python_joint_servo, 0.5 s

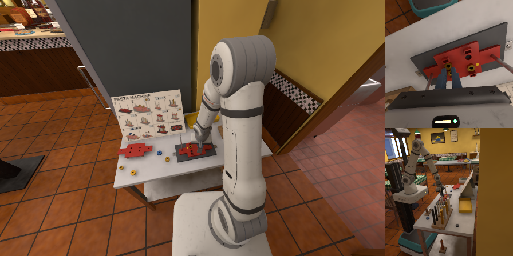R joints -14 24 137 -22 10 40, 443 80 56, 19 -2 -98, 9 100 0, 12. Torso joints 532. Base. Camera 2 147 721, 66 -3 -75, -4 -100 0
arm.servo_j([-0.241, 0.413, 2.396, -0.377, 0.167, 0.696])
arm.gripper.move(0.012)
torso.move(0.532)
base.move(0.000, 0.000, 0.000)

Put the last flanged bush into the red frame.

arm.servo_j([-0.364, 0.316, 2.448, -0.325, 0.230, 0.732])
arm.gripper.move(0.042)
